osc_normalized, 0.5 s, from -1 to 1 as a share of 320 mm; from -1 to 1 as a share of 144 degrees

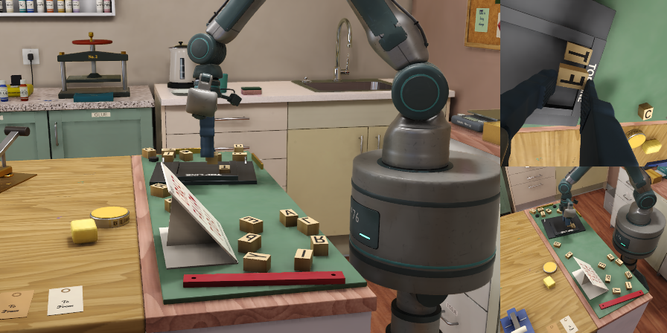R 482 -207 85, 5 18 -98, 25 95 19, 38. Base. Camera 817 1267 429, -28 -93 -24, -96 29 0

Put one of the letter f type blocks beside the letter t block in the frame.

[0.005, 0.014, -0.013, -0.001, 0.002, 0.005, 0.25, 0.000, 0.000, 0.000]
